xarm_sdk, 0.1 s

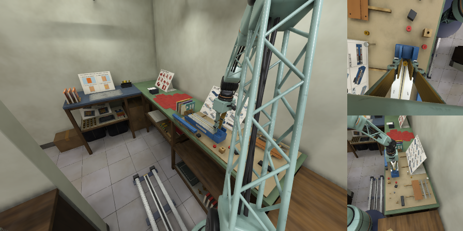R 464 -485 107, 0 0 -100, 0 100 0, 22. Base. Camera 55 163 648, 72 -45 -53, -53 -85 0
arm.set_servo_cartesian([463.9, -485.1, 106.6, -180.0, 0.2, -179.9])
arm.set_gripper_position(106)
base.move(0.0, 0.0, 0.0)

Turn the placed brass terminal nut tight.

arm.set_servo_cartesian([474.9, -492.1, 105.6, -180.1, -0.1, -180.0])
base.move(-0.1, 0.1, 0.0)
